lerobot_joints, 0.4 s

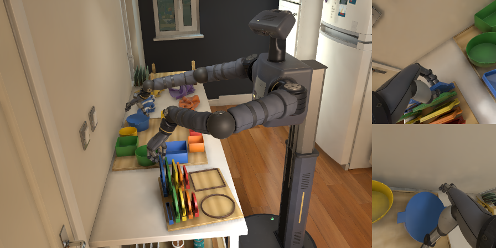R joints 68 42 -67 46 46 -58 50, 712 -489 97, 0 0 -100, 79 -62 0, 96, tips 15 -36 106, 21 130 107, 4 131 108, -12 131 104, -30 124 85. L joints 90 28 -102 93 60 -71 80, 591 95 139, -15 0 -99, -98 -12 15, 13, tips 15 -33 124, 24 -61 126, 7 -61 125, -10 -42 58, -22 -41 53. Torso joints 782. Base. Camera 563 1279 894, -7 -89 -45, -99 11 -5
{"right_j1.pos": 67.8, "right_j2.pos": 41.6, "right_j3.pos": -67.5, "right_j4.pos": 46.4, "right_j5.pos": 45.6, "right_j6.pos": -57.5, "right_j7.pos": 50.2, "right_grip.pos": 100, "right_thumb_x.pos": 15.0, "right_thumb_y.pos": -36.4, "right_thumb_z.pos": 106.3, "right_index_x.pos": 20.9, "right_index_y.pos": 130.0, "right_index_z.pos": 106.7, "right_middle_x.pos": 3.9, "right_middle_y.pos": 130.7, "right_middle_z.pos": 107.9, "right_ring_x.pos": -12.5, "right_ring_y.pos": 130.8, "right_ring_z.pos": 104.3, "right_little_x.pos": -30.3, "right_little_y.pos": 124.0, "right_little_z.pos": 84.7, "left_j1.pos": 89.5, "left_j2.pos": 28.0, "left_j3.pos": -102.3, "left_j4.pos": 92.8, "left_j5.pos": 60.3, "left_j6.pos": -71.3, "left_j7.pos": 79.5, "left_grip.pos": 14, "left_thumb_x.pos": 15.3, "left_thumb_y.pos": -32.8, "left_thumb_z.pos": 124.1, "left_index_x.pos": 24.0, "left_index_y.pos": -60.7, "left_index_z.pos": 125.6, "left_middle_x.pos": 6.9, "left_middle_y.pos": -61.3, "left_middle_z.pos": 124.7, "left_ring_x.pos": -9.8, "left_ring_y.pos": -41.6, "left_ring_z.pos": 58.4, "left_little_x.pos": -22.2, "left_little_y.pos": -40.6, "left_little_z.pos": 53.1, "t1.pos": 781.5, "forward.pos": 0.0, "left.pos": 0.0, "turn_left.pos": 0.0}

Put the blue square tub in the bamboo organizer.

{"right_j1.pos": 67.7, "right_j2.pos": 41.6, "right_j3.pos": -67.5, "right_j4.pos": 46.3, "right_j5.pos": 45.6, "right_j6.pos": -57.4, "right_j7.pos": 50.2, "right_grip.pos": 100, "right_thumb_x.pos": 15.1, "right_thumb_y.pos": -36.7, "right_thumb_z.pos": 105.7, "right_index_x.pos": 20.8, "right_index_y.pos": 129.1, "right_index_z.pos": 107.4, "right_middle_x.pos": 3.9, "right_middle_y.pos": 130.8, "right_middle_z.pos": 107.9, "right_ring_x.pos": -12.4, "right_ring_y.pos": 130.8, "right_ring_z.pos": 104.3, "right_little_x.pos": -30.6, "right_little_y.pos": 125.1, "right_little_z.pos": 83.1, "left_j1.pos": 91.1, "left_j2.pos": 28.0, "left_j3.pos": -102.8, "left_j4.pos": 93.1, "left_j5.pos": 61.7, "left_j6.pos": -71.4, "left_j7.pos": 79.5, "left_grip.pos": 14, "left_thumb_x.pos": 15.5, "left_thumb_y.pos": -32.3, "left_thumb_z.pos": 124.4, "left_index_x.pos": 23.7, "left_index_y.pos": -61.1, "left_index_z.pos": 125.7, "left_middle_x.pos": 6.8, "left_middle_y.pos": -61.4, "left_middle_z.pos": 124.8, "left_ring_x.pos": -9.8, "left_ring_y.pos": -41.1, "left_ring_z.pos": 62.5, "left_little_x.pos": -21.5, "left_little_y.pos": -39.7, "left_little_z.pos": 58.1, "t1.pos": 782.7, "forward.pos": 0.0, "left.pos": 0.0, "turn_left.pos": 0.0}
